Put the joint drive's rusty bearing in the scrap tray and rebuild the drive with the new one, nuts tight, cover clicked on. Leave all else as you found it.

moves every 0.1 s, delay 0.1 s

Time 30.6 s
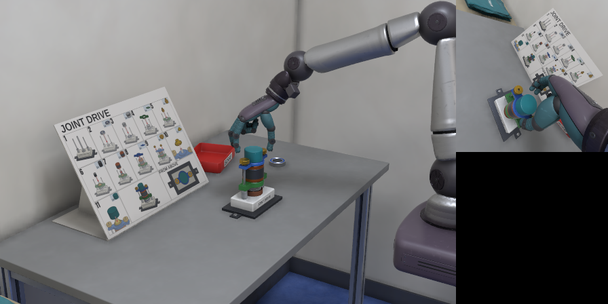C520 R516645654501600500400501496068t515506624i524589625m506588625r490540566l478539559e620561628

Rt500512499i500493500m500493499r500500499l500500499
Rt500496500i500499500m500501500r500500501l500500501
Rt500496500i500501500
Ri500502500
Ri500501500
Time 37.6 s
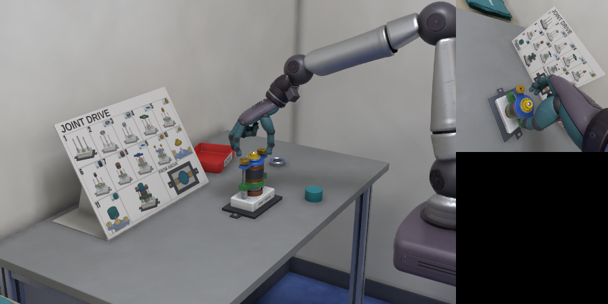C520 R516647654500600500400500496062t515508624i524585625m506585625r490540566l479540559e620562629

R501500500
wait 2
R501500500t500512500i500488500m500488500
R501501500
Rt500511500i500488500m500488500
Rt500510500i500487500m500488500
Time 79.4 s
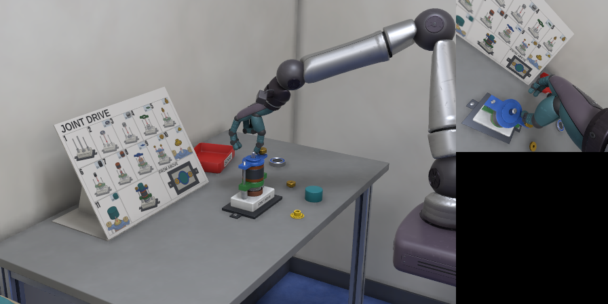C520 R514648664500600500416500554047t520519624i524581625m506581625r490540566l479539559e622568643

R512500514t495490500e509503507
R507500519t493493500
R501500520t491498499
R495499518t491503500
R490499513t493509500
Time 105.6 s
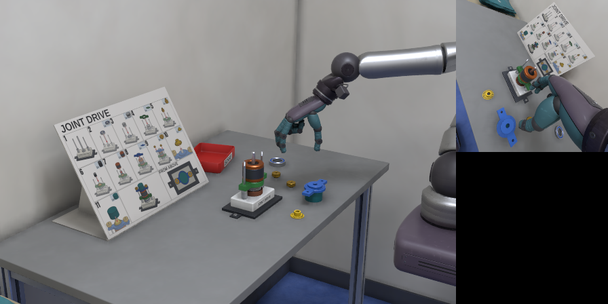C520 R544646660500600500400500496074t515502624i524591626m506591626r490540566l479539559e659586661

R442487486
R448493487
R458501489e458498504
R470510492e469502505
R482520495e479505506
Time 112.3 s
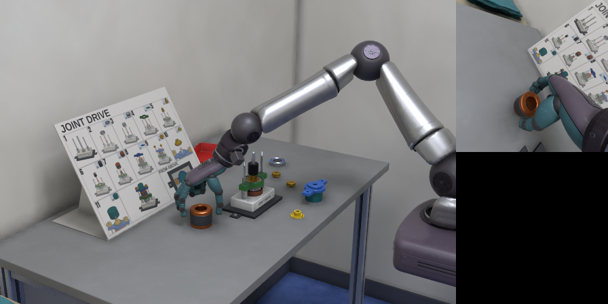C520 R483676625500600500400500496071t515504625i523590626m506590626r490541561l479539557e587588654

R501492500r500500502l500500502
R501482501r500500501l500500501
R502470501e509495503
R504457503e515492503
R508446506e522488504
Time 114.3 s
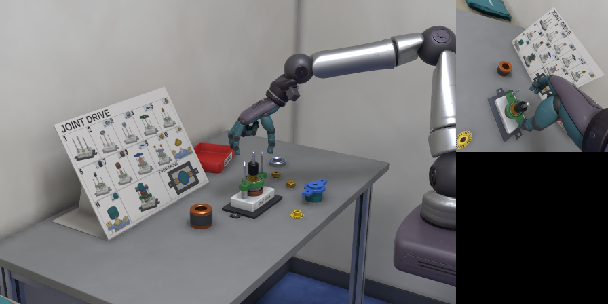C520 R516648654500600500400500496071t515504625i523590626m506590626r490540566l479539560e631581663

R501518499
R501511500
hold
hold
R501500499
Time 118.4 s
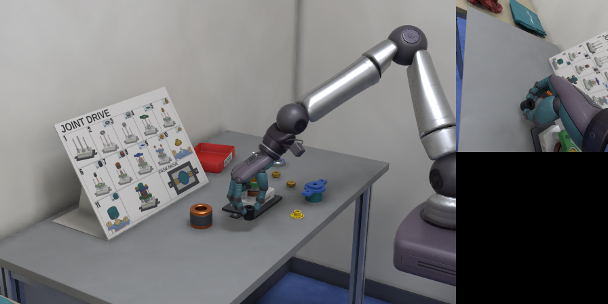C520 R512671615500600500404500471020t515527624i523562625m506562626r490543556l478542551e611580658

R502519499
R502512500
hold
hold
R501500500
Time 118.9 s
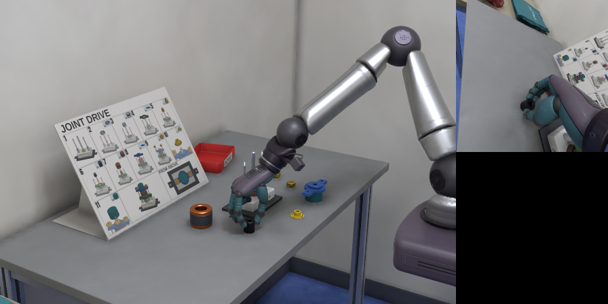C520 R512678615500600500404500471020t515527624i523562625m506562626r490543556l478542551e606580657

hold
hold
R501499500
Rt500505499i500498500m500497499
Rt501500500i500499500m500499500
R501498500t500498500i500502500m500502500
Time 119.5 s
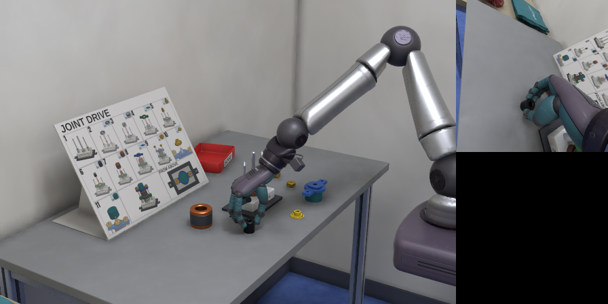C520 R512678615500600500404500471021t515526624i524562625m506562626r490543556l478542551e606580656

Rt500496500i500504500m500504500
Rt500490500i500513500m500514500r500499502l500499501
Rm500512500r500498504l501497503
Rt500496500i500508500m500508499r500499503l500499503
Rr500499506l501498503
Rt500502500l500499505
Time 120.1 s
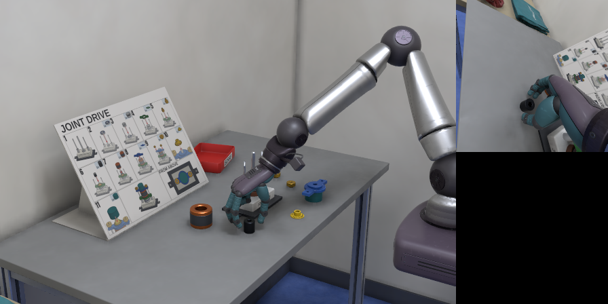C520 R512678615500600500404500471044t515516624i524575625m506575626r490541559l479540554e606580656

Rr500499505
Rr500500502l500501503
Rr500500502l501500501
R501497500l501500501
R501491500
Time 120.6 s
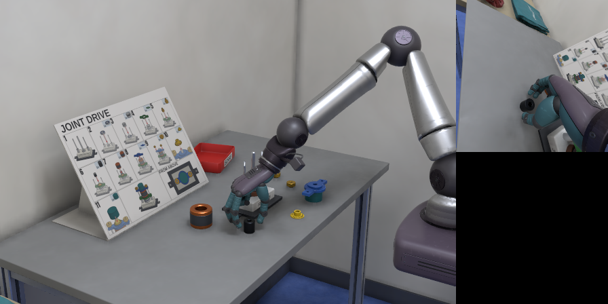C520 R512678615500600500404500471042t515518624i524575626m506576625r490540566l479539559e606580656

R501480500
R501466501
R501453505500501500500
R502441511500502500500e528498507
R503437521500504500500
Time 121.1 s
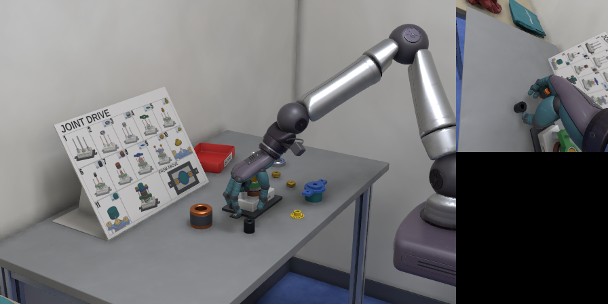C520 R512667615500600500404500471042t515518624i524575626m506576625r490540566l479539560e611579657

R505438532500506500500
R506447545500508500500
R506459555500510499500
R507471560500512499500e524505508
R507479561500512500500e520506508
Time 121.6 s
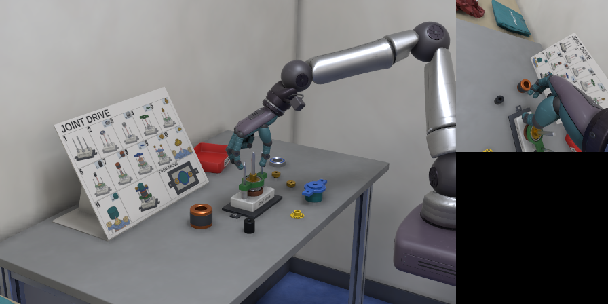C520 R514645631500600500402500481042t515518624i524575626m506576625r490540566l479539560e624578659

R507488556500511500500
R506495548500509500500
R504508536500507500500
R503520523
R502532511
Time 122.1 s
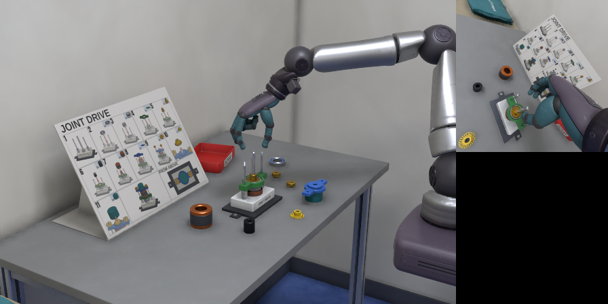C520 R516642652500600500400500495042t515518624i524575626m506576625r490540566l479539560e631580662

R502541503
R501543500
R501540499e491507506
R501531499e493506506
R501521499e494505504
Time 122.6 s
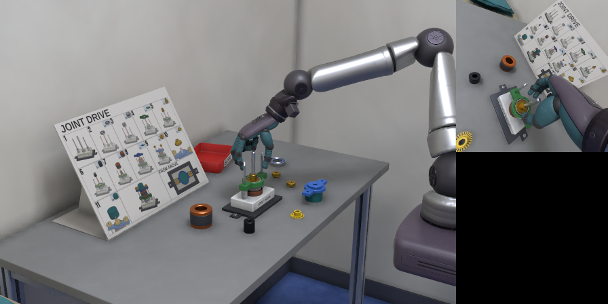C520 R516658654500600500400500496042t515518624i524575626m506576625r490540566l479539560e629583664

R501513499e496503502
Re498501501
hold
hold
R501499500
hold
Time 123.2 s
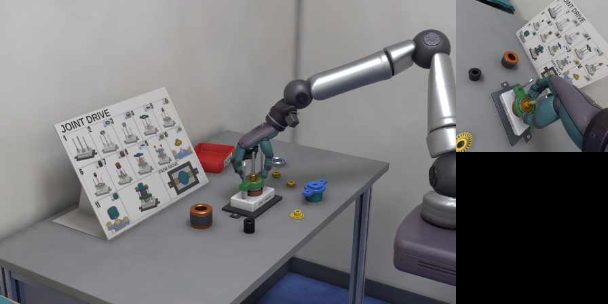C520 R516663654500600500400500496042t515518624i524575626m506576625r490540566l479539560e628584665

Rt500506500i500494500m500495500
R501500500t500512500i500488500m500489500
Rt500512500i500487500m500489500
Rt500511500i500487500m500488500
R501500499t500509500i500494500
Rt500503500i500495500
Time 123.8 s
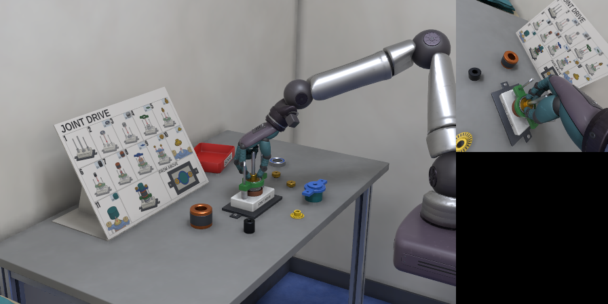C520 R516663654500600500400500496015t515532625i524560626m506562625r490540566l479539560e628584666

Rt500501499i499497499m500500499
Rt500505497i499495498m500498498r500500499l500500499
Rt501510497i499493498m500496498r500500497l500500497
Rt501512497i499493498m500495499l501500497
R501498500m500495499r500500497
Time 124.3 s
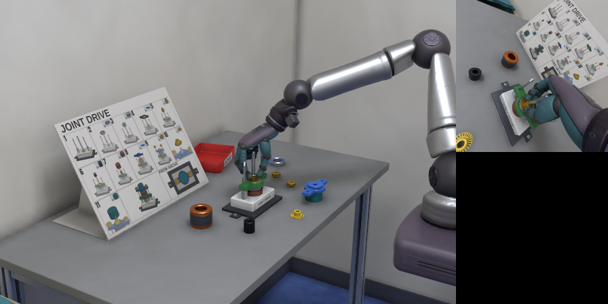C520 R516663654500600500400500496012t515532624i524559626m506561625r490540564l479539558e628584665

R501494500t501511497r500500497l501501497
R500488500
R500474499m500495498r500500497
R501462499r500500497l500500498
R501451499e509493493
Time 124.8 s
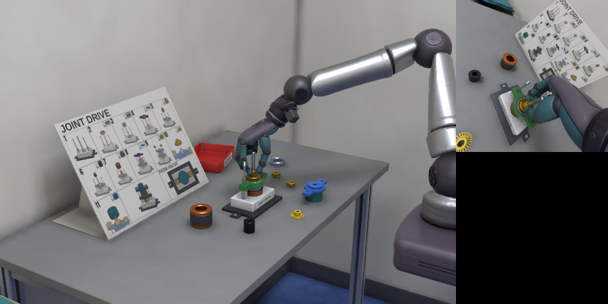C520 R516658654500600500400500496012t515533624i524558626m506561625r490540560l479540554e628583665

R501447499r500501497l500500498e508494493
R501449500e506494494
R500455499e503494493
R498464492t502511497r499501499l500501499e498493492
R493473483e492492490
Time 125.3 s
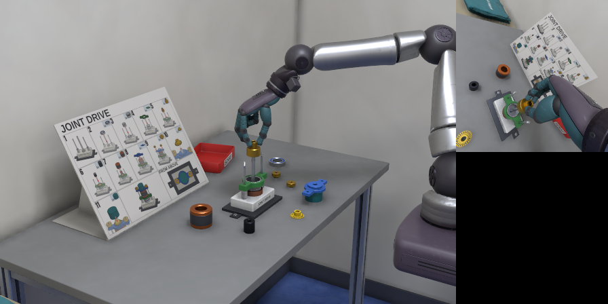C520 R516639654500600500400500496012t515533624i524558626m506561625r490541557l479540552e632580662

R487484468e484489487
R480493455r500502499l500501499e475487483
R476503444e468486480
R473509439e464487477
R472514437e460489476
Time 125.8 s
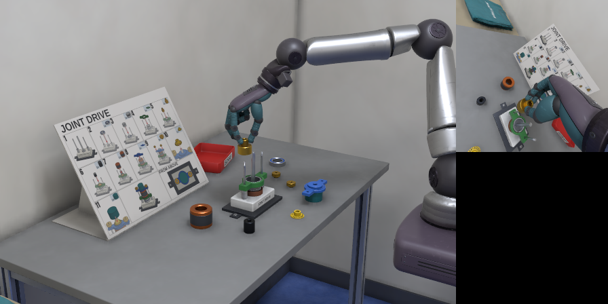C520 R509635638500600500400500496012t515533624i524558626m506560625r490543556l478542551e625576656

R473517437e458491475
R474523439e457495476
R476530443e457499477
R478540449e457503480
R482547456e458506482
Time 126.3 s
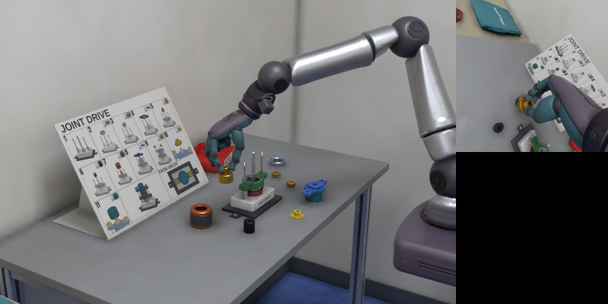C520 R497644614501600500400501496012t515533624i524558626m506560625r490543556l478542550e608573647

R487551467e462508485
R491552477e467509487
R495549486e473509490
R498543492e477509492
R500535496
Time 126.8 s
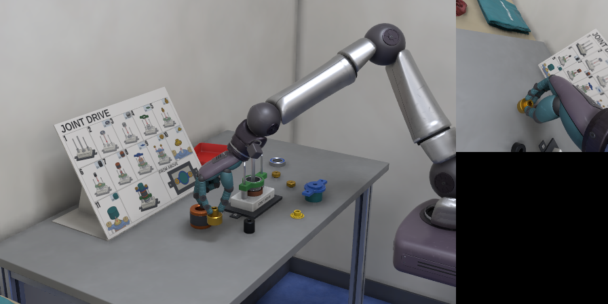C520 R491665602500600500400500496012t515533624i524558626m506561625r490543556l478542550e592576641

R501528499
R502520500
R502513500
hold
hold
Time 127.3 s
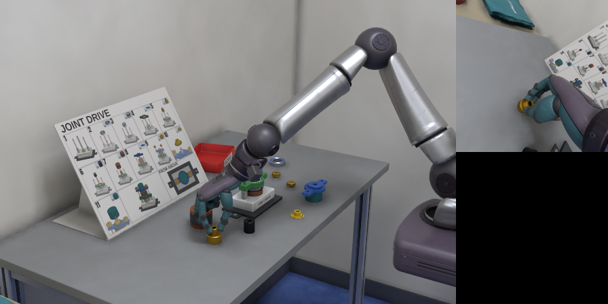C520 R491676601500600500400500496012t515533624i524558626m506560625r490543556l478542550e587578639

hold
Rt503511497
hold
R501499501
hold
hold
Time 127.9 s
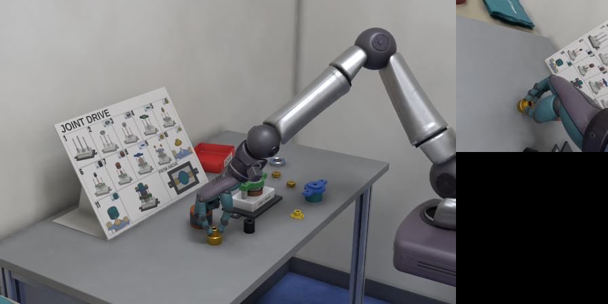C520 R491676601500600500400500496012t516533624i524558626m506560625r490543556l478542550e587578639

R501500501t501505499i499497499m500498499
Rt499500500i500499500m500501500
R502499501t500498500i500502500m500502500
Rt500496500i500504500m500504500
Rt500490499i500513499m500511500r500499502l500499501
Rt500479500i500524499m500521500r500496504l501498505
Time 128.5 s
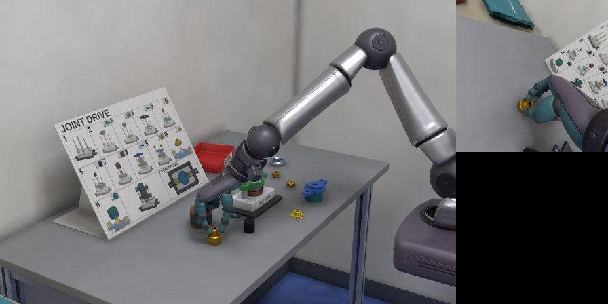C520 R491676601500600500400500496016t516530625i524561626m506562625r490543556l478542550e587578639

R501499500t499473500i499530499m500527500r500499505l500499504
Rt499480500i499521500r500499503l501498504
Ri499509500r500501504l500499504
Rl501499504
Rr500501503l500501503
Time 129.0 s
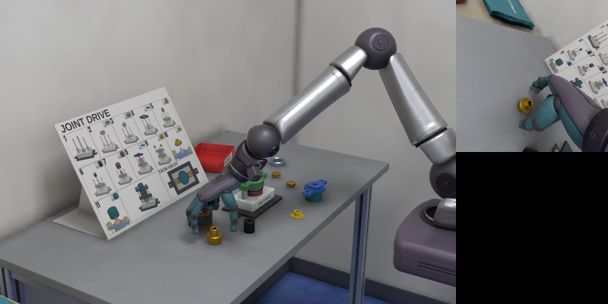C520 R491676601500600500400500496074t515503625i523592626m506591625r490541561l479539556e587578639

Rr500500502l500500502
Rl500500501
Rr500499501
R501496500r500499501
R501491500
R501481501
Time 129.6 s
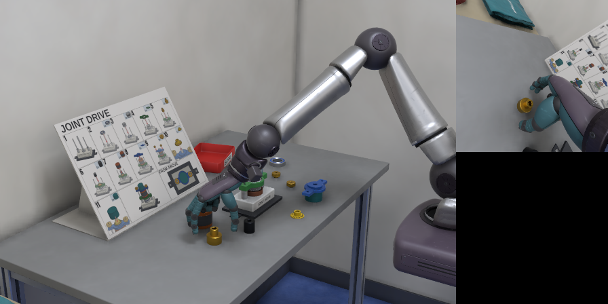C520 R491675601500600500400500496076t515501624i523592626m506592625r490541565l478539559e587578639

R502469502
R504457507e521493509
R508446514e528491513
R513443525e535491516
R518445536e540491518
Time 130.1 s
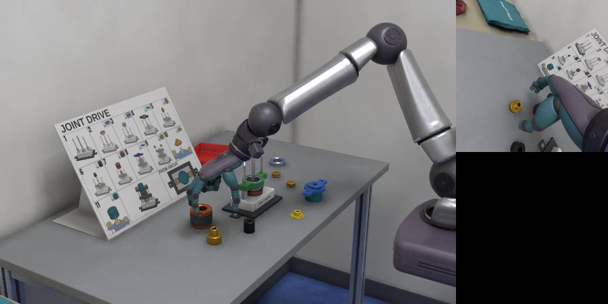C520 R492661604500600500400500496076t515502624i523592626m506592625r490540566l478539559e593575641

R522454546e543494520
R525463553e544498522
R528472558e544502524
R530479561e543506525
R530484562e541509526
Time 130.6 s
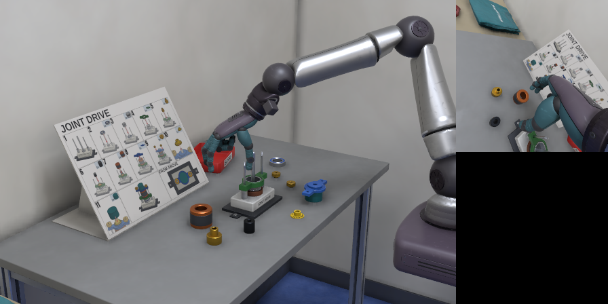C520 R502644624500600500400500496076t515502624i523592626m506592625r490540566l478539559e611573649

R529488561e538512525
R527492557e534514523
R525497552e529514520
R521503542e522513517
R515511531e515511513
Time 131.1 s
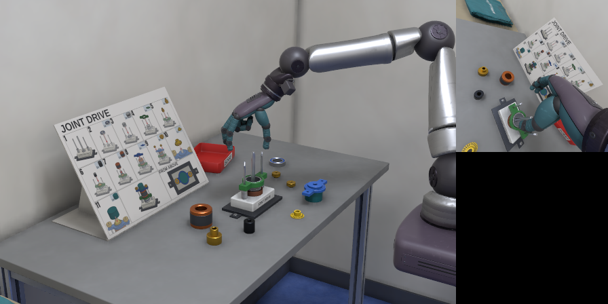C520 R513640647500600500400500496076t515502624i523592626m506592625r490540566l478539559e627577658

R510523519e507510511
R505535509e499509509
R503543503e494508508
R501546500e491507507
R501543499e490507507
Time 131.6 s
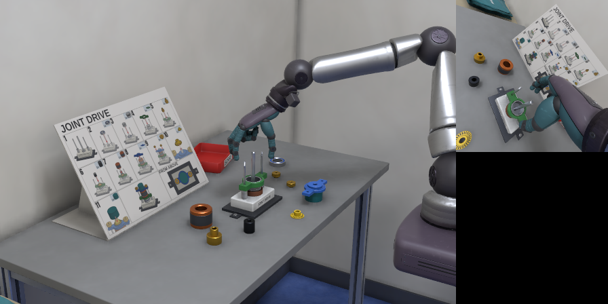C520 R516652654500600500400500496076t515502624i523592626m506592625r490540566l478539559e630581663

R501537499e490506506
R501528499e492504504
R501519499e494503502
R501511499e496502501
Re498501501
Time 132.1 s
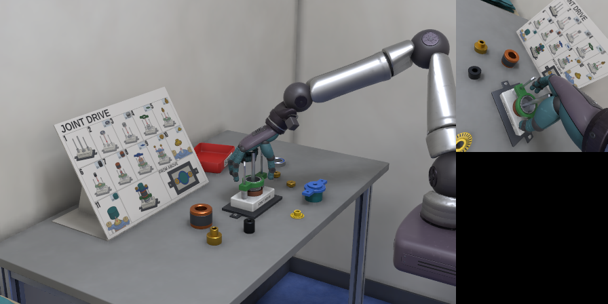C520 R516665654500600500400500496076t515502624i523592626m506592625r490540566l478539559e627584665

hold
R501500500
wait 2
R501500500t500512500i500489500m500488500
hold
R501501500t500511500i500490500m500488500
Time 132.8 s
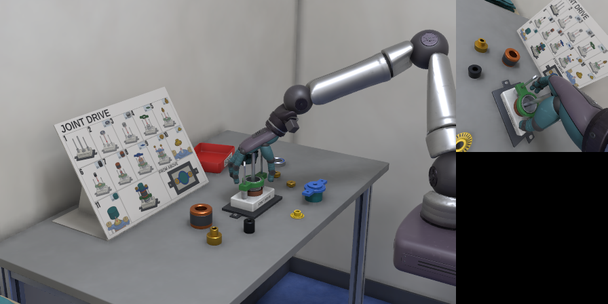C520 R516666654500600500400500496071t515504624i523590626m506590625r490540566l478539559e626584666

Rt500501500i501500500m500499500
R501500499t501505500i500498500m500498500r500500499l501500499
Rt501511499i500496499m500495499r500500497l501500497
Rt501513498i499494499m500493498
R501498499r500500497l501500497
R501494500t501514498i499492499m500491498r500500497l501500497
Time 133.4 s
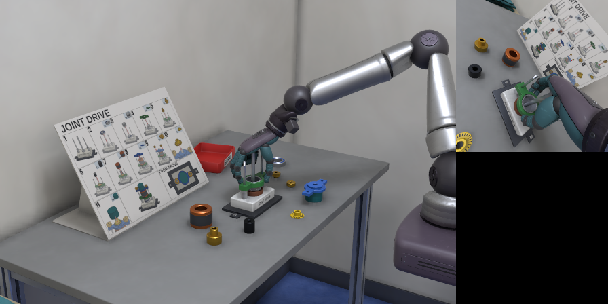C520 R516667654500600500400500496052t515514624i524581625m506580625r490540563l479539557e626584666

R501486500m500491499
R501473500r500500497l500500498
R500460499
R501451499t500514498r500501497l500501498
R501448499e510493493
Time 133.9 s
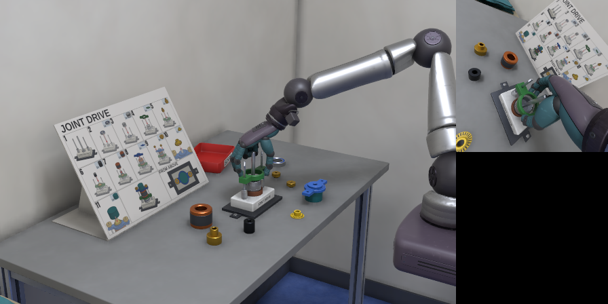C520 R516660654500600500400500496051t515514624i524580625m506580625r490540559l479539554e628583664

R501452499e507495494
R500459496r499501499l500501499e504495494
R497468485e498491490
R494477471e493487485
R491487453i500493500r500501499l500501499e486483479
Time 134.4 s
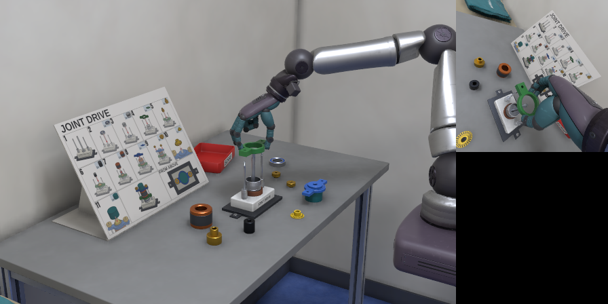C520 R516642653500600500400500496051t515514624i524580625m506580625r490542557l479541552e631580661

R488495440e480481474
R487502432e476480470
R486506429e473480468
R487510428e470482467
R487511428e468485467
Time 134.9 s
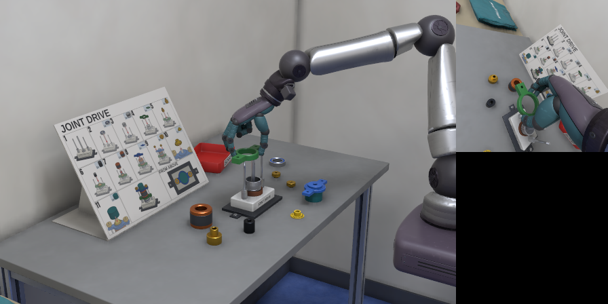C520 R511640630500600500400500496051t515514624i524580625m506580625r490542556l478542551e623572651

R487514429e466488467
R487517430e464492467
R487522432e461496468
R488527435e459500470
R489535440e456504472
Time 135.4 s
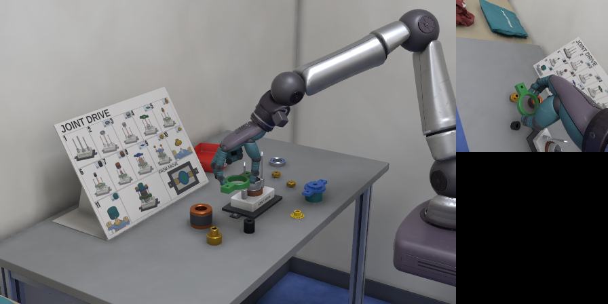C520 R504647601500600500400501496051t515514624i524580625m506580625r490542556l478542551e609567637

R490542446e455508474
R492548456e457511476
R495550466e460513478
R498548478
R500544487
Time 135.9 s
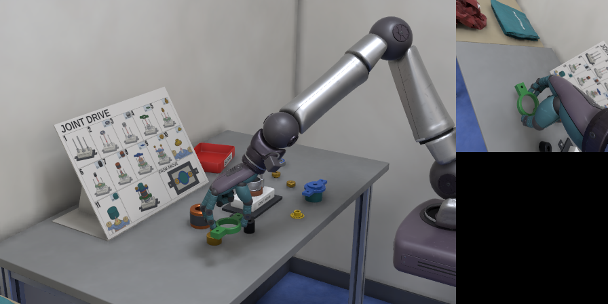C520 R499664579500600500400500496051t515514624i524580625m506580625r490542556l478542551e591570627

R500537493
R501529497
R501521499
R502513500
hold
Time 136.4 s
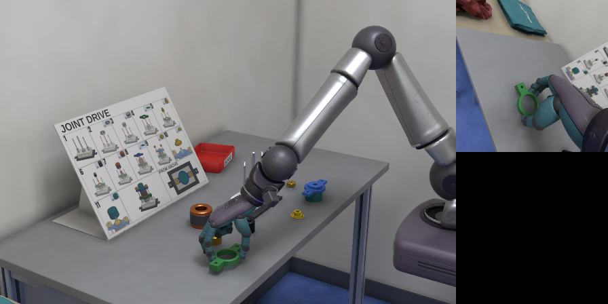C520 R499680576500600500400500496051t515514624i524580625m506580625r490542556l478542551e582574622

hold
R501499500
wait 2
Rt501507500i499496500m500496499
Rt500501500i500501500m500500501
Rt500498500i500502500m500502500
